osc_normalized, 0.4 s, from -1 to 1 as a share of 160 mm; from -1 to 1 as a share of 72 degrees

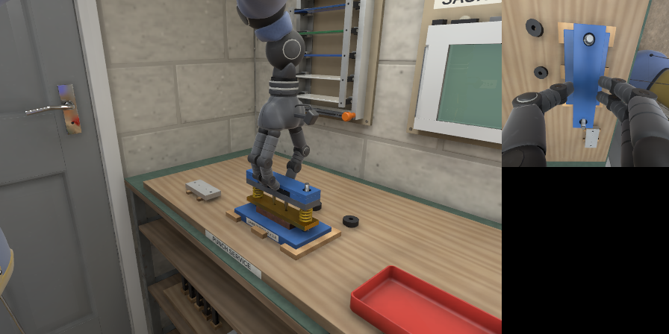R 723 73 903, -3 -1 -100, -94 -34 3, 38, tips 0 -30 176, 15 30 178, -15 30 178. Camera 450 -556 1170, 29 90 -34, 95 -32 -2

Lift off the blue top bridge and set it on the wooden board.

[0.003, 0.003, 0.143, 0.000, 0.000, 0.000, 0.70, 0.000, 0.000, 0.000, 0.000, -0.008, -0.001, 0.000, -0.010, -0.001]
